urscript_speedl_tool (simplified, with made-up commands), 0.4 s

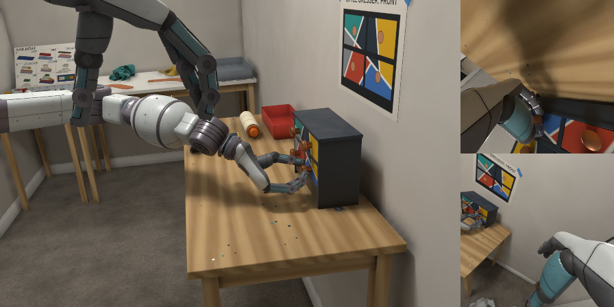R -111 122 459, 0 100 0, 99 0 10, 119, tips 21 -14 152, 30 130 154, 6 130 155. L 148 449 956, 99 -1 11, -8 -73 68, 15, tips 22 -40 152, 34 -74 154, 9 -77 153. Base. Camera 536, -3 38 93, 100 7 0

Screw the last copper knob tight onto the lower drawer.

right: speedl(in_tool([0.000, 0.000, 0.000, 0.00, 0.00, 0.00]), a=5)
right: rq_move(0)
right: set_thumb([0.000, 0.000, 0.000])
right: set_index([0.000, 0.000, 0.000])
right: set_middle([0.000, 0.000, 0.000])
left: speedl(in_tool([-0.002, 0.000, 0.001, 0.00, -0.02, 1.86]), a=5)
left: rq_move(255)
left: set_thumb([0.000, 0.000, 0.000])
left: set_index([0.000, 0.000, 0.000])
left: set_middle([0.000, 0.000, 0.000])
set_base([0.000, 0.000, 0.000])
